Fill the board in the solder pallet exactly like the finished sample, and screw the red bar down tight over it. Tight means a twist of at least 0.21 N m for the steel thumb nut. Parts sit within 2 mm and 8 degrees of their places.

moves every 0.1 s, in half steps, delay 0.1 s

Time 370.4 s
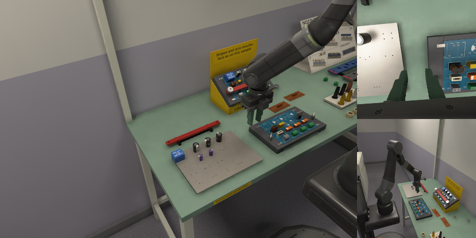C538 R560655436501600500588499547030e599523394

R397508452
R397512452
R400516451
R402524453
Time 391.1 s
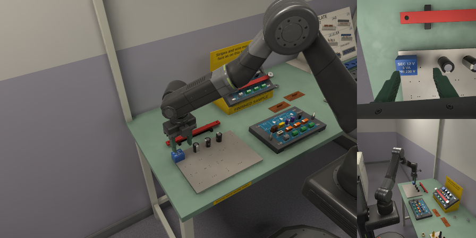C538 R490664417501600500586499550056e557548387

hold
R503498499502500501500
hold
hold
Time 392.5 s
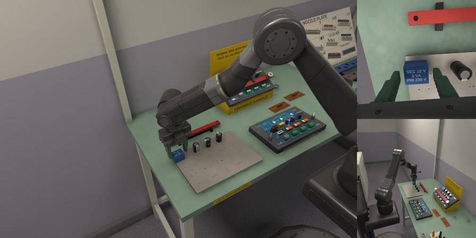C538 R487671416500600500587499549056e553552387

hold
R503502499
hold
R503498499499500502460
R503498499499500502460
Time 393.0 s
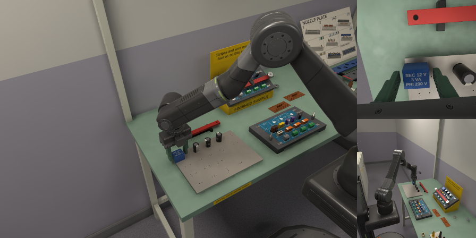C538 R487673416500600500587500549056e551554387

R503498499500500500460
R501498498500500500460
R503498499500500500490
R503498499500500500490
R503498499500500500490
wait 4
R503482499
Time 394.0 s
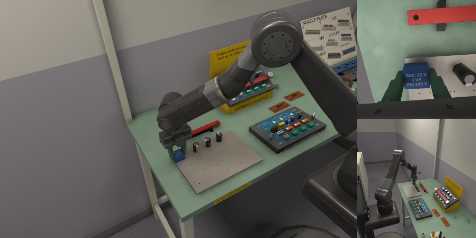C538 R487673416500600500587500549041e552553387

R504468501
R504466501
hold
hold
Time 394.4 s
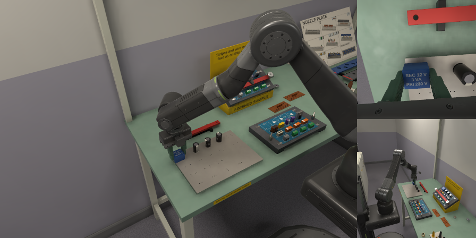C538 R487673416500600500587500549041e552553387

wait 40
R503466499
hold
hold
hold
hold
hold
hold
hold
hold
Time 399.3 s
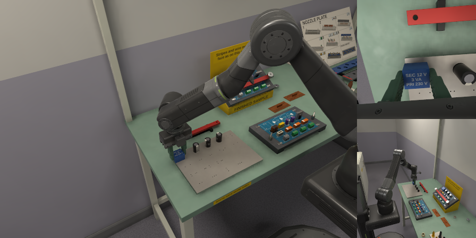C538 R487673416499600500588501548041e552552387

hold
hold
hold
hold
hold
hold
hold
hold
hold
hold
hold
hold
hold
hold
hold
hold
hold
hold
hold
hold
hold
hold
hold
hold
hold
hold
hold
hold
hold
hold
hold
hold
hold
hold
R503466499
hold
hold
hold
hold
hold
hold
hold
hold
hold
hold
hold
hold
hold
hold
hold
hold
hold
hold
hold
hold
hold
hold
hold
hold
hold
hold
hold
hold
hold
hold
hold
hold
hold
hold
hold
hold
hold
hold
hold
hold
hold
hold
R503466499
hold
hold
hold
hold
hold
hold
hold
hold
hold
hold
hold
hold
hold
hold
hold
hold
hold
hold
hold
hold
hold
hold
hold
hold
hold
hold
hold
hold
hold
hold
hold
hold
hold
hold
hold
hold
hold
hold
hold
hold
hold
R503466499
hold
hold
hold
hold
hold
hold
hold
hold
hold
hold
hold
hold
hold
hold
hold
hold
hold
hold
hold
hold
hold
hold
hold
hold
hold
hold
hold
hold
hold
hold
hold
hold
hold
hold
hold
hold
hold
hold
hold
hold
R503466499
hold
hold
hold
hold
hold
hold
hold
hold
hold
hold
hold
hold
hold
hold
hold
hold
hold
hold
hold
hold
hold
hold
hold
hold
hold
hold
hold
hold
hold
hold
hold
hold
hold
hold
hold
hold
hold
hold
hold
R503466499
hold
hold
hold
hold
hold
hold
hold
hold
hold
hold
hold
hold
hold
hold
hold
hold
hold
hold
hold
hold
hold
hold
hold
hold
hold
hold
hold
hold
hold
hold
hold
hold
hold
hold
hold
hold
hold
hold
R503466499
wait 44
R503466499
hold
hold
hold
hold
hold
hold
hold
hold
hold
hold
hold
hold
hold
hold
hold
hold
hold
hold
hold
hold
hold
hold
hold
hold
hold
hold
hold
hold
hold
hold
hold
hold
hold
hold
hold
hold
hold
hold
hold
hold
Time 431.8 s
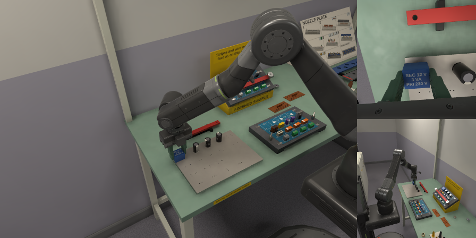C538 R487672416499600500588501548041e553552387

hold
hold
hold
hold
hold
hold
hold
hold
R503466499
hold
hold
hold
hold
hold
hold
hold
hold
hold
hold
hold
hold
hold
hold
hold
hold
hold
hold
hold
hold
hold
hold
hold
hold
hold
hold
hold
hold
hold
hold
hold
hold
hold
hold
hold
hold
hold
hold
hold
hold
hold
hold
hold
hold
hold
R503466499
hold
hold
hold
hold
hold
hold
hold
hold
hold
hold
hold
hold
hold
hold
hold
hold
hold
hold
hold
hold
hold
hold
hold
hold
hold
hold
hold
hold
hold
hold
hold
hold
hold
hold
hold
hold
hold
hold
hold
hold
hold
hold
hold
R503466499
hold
hold
hold
hold
hold
hold
hold
hold
hold
hold
hold
hold
hold
hold
hold
hold
hold
hold
hold
hold
hold
hold
hold
hold
hold
hold
hold
hold
hold
hold
hold
hold
hold
hold
hold
hold
hold
hold
hold
hold
hold
hold
hold
R503466499
hold
hold
hold
hold
hold
hold
hold
hold
hold
hold
hold
hold
hold
hold
hold
hold
hold
hold
hold
hold
hold
hold
hold
hold
hold
hold
hold
hold
hold
hold
hold
hold
hold
hold
hold
hold
hold
hold
hold
hold
hold
hold
hold
hold
hold
hold
hold
hold
R503466499
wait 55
R503466499
hold
hold
hold
hold
hold
hold
hold
hold
hold
hold
hold
hold
hold
hold
hold
hold
hold
hold
hold
hold
hold
hold
hold
hold
hold
hold
hold
hold
hold
hold
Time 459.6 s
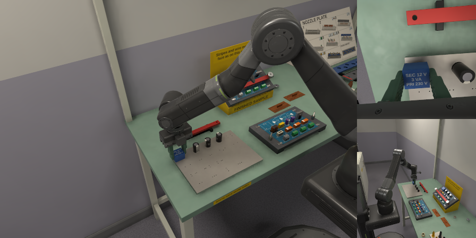C538 R488672416499600500588501548041e553552387

R502466501
hold
R502466501
hold
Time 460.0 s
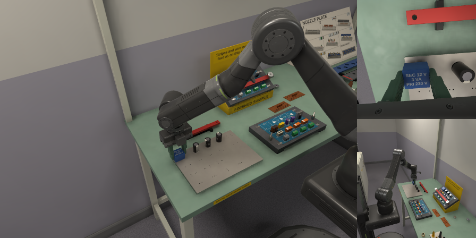C538 R488672416499600500588501548041e553552387

R500466500501498498500
hold
hold
hold
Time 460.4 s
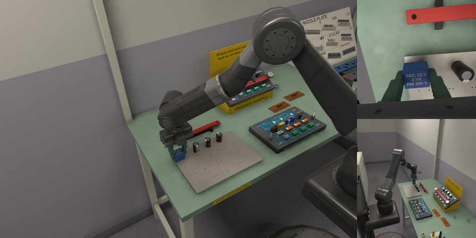C538 R488671415499600500588501548042e553551387

hold
hold
hold
hold
hold
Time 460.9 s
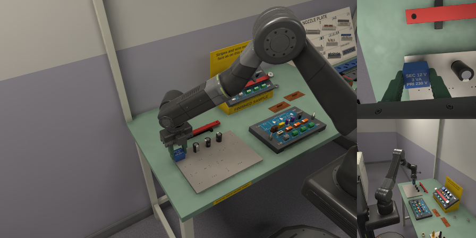C538 R488671415499600499588501548042e553551387

hold
hold
hold
hold
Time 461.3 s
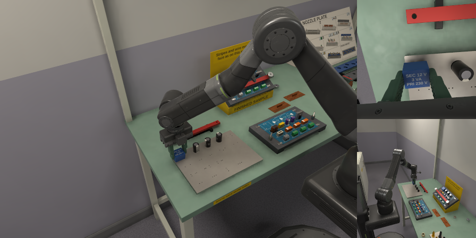C538 R488670416499600499588501548041e553551387

R503496499
hold
hold
hold
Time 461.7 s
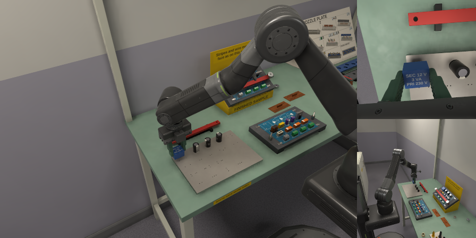C538 R487668416500600500587500549041e554551387

R503496499
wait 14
R514472505
R531448511
R562450523498500499500
R588472534
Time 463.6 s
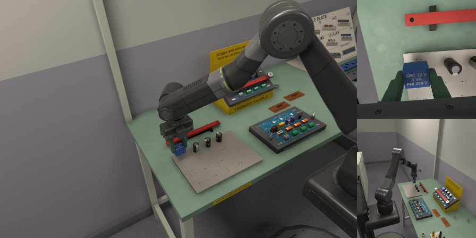C538 R490663417500600500587500549041e557547387

R601486540497500498500
R603492541
R603496541498502499500
R604498539497502498500
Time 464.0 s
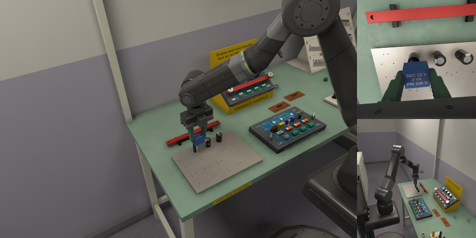C538 R510659425500600498587501549041e569538391

R604498539
R603498541499500497500
R603498541499500497500
R602498538497500498500
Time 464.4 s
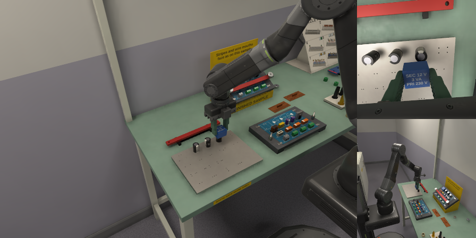C538 R532659433501600496588500548041e580532396

R604498539
R603500541499500497500
R603502541498500496500
R601504540
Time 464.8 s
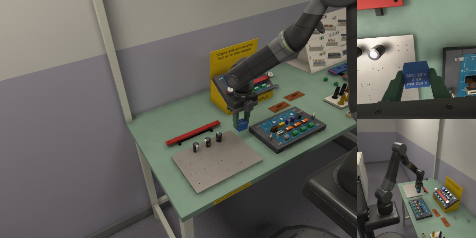C538 R554660442502600494588501548041e590528401

R601508540498502499500
R598512537498502499500
R578522531
R553530522
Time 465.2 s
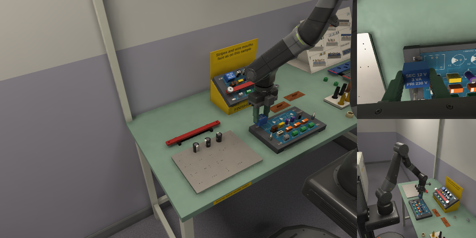C538 R576662450503600492588501547041e598527407

R527522511
hold
hold
R499498497
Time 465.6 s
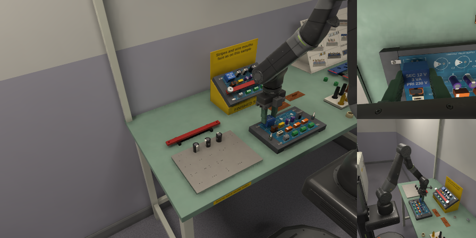C538 R583666453504600492588500547041e598529412

hold
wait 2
R499500497
hold
hold
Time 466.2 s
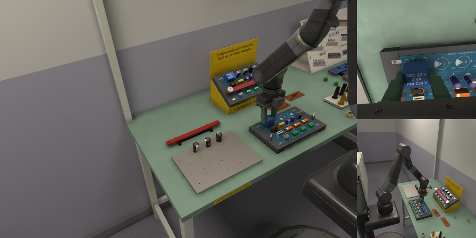C538 R583666453504600492588500547041e598529412

hold
R500500500
R500504500
R500508500
R501508498
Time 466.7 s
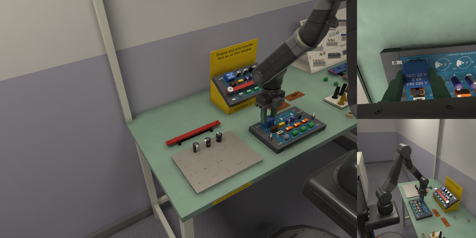C538 R582667453504600492588500547041e598529413

hold
hold
R501502498500500500500
R501500496
hold
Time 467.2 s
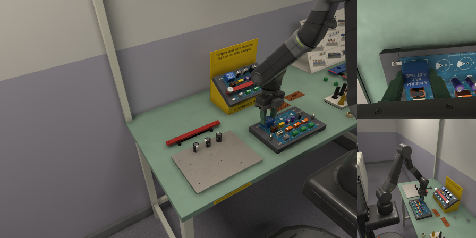C538 R582668453504600492588500547041e597530413

hold
R501502498
hold
R502502501
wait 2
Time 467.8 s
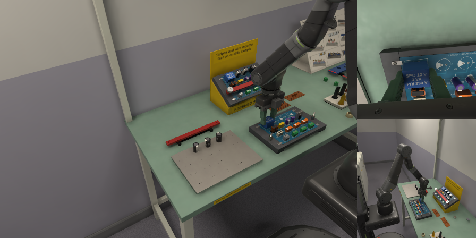C538 R582668453504600492588500547041e597530413

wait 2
R502502501
hold
R500502500
R498502499
hold
R499502497
R502502497
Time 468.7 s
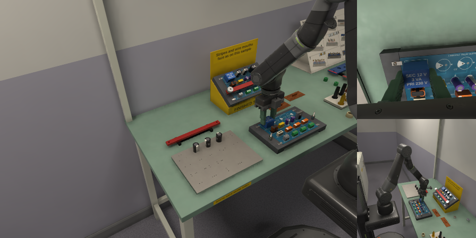C538 R582668453505600492588500547041e597530413

R504502498
hold
R503502499
R502502501
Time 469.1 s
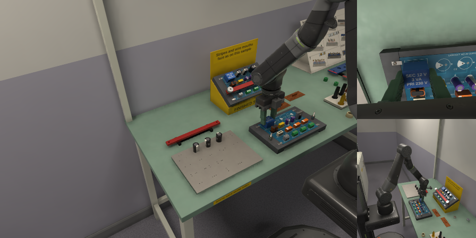C538 R582668453504600492588500547041e597530413

hold
hold
R498502499
R496502499
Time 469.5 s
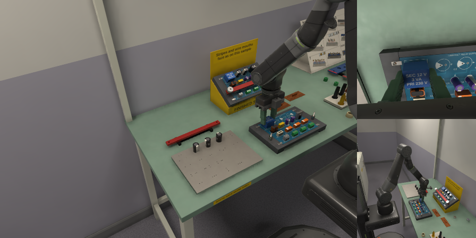C538 R582668453504600492588500547041e597530413

R497502498
R499502497
R503502495
hold
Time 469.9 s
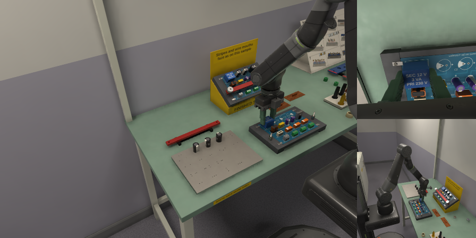C538 R582668453504600492588500547041e597530413

R505502496
hold
R506502499
R504502501
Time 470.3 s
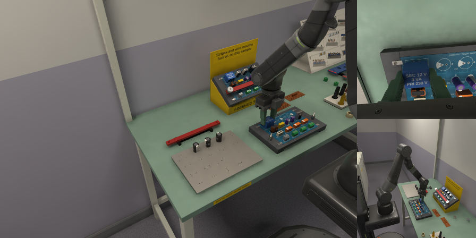C538 R582668452504600492588500547041e597529413

R503502502
hold
R501502503
R499500502
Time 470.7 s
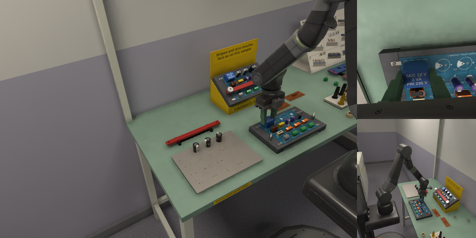C538 R583668453504600492588500547041e597530413

hold
R497498501
R496498499
R497498498
hold
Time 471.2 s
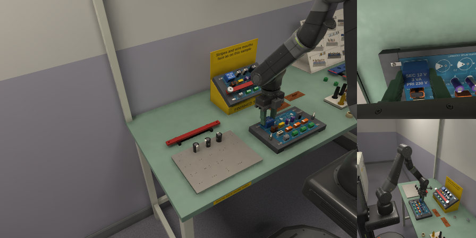C538 R582668453505600492588500547041e596530414

hold
R498502499
R501506498499500502510
R501504498499500502505
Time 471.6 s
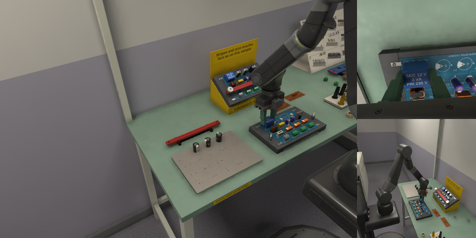C538 R582668453505600492588499547041e596530414

hold
hold
hold
hold
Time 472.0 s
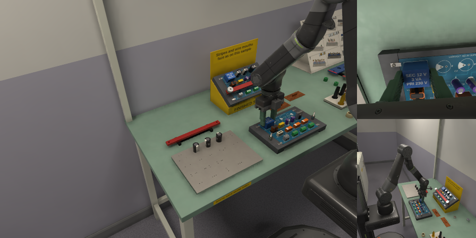C538 R582669453504600492588500547051e596530414

R501500498
hold
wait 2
R501470498
R495446497502498501500
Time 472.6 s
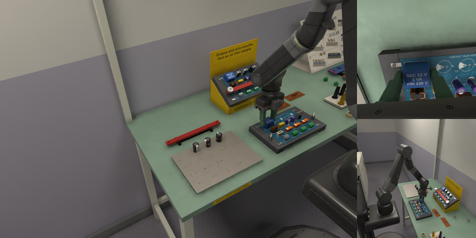C538 R582669453504600492588500547046e596530414

R469448489502482501500
R439468480502464501493
R424484477502446501500
R425492475503434502500
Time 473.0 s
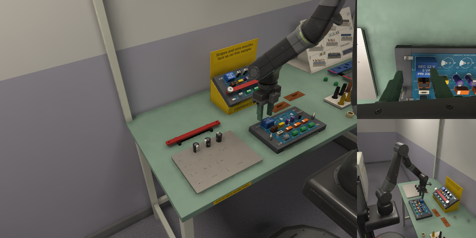C538 R576660451504600493581500559046e598526406

R428498478502430504500
R428498478502430504500
R428500478502430504500
R426500477501430506500
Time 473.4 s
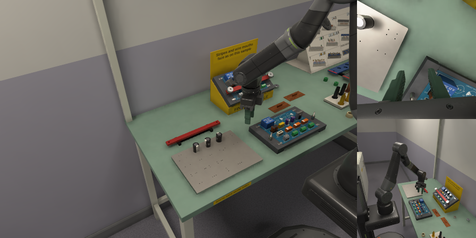C538 R559659446505600498542500591039e591528402

R426502477499430504500
R426502477499430504500
R426508477499428504500
R431512477498432506500
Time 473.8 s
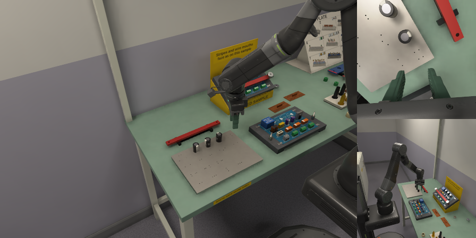C538 R543659442503600500491500600039e584531399

R445524482498450503500
R461530486499472502500
R481522492499488502500
R497508498501496503500
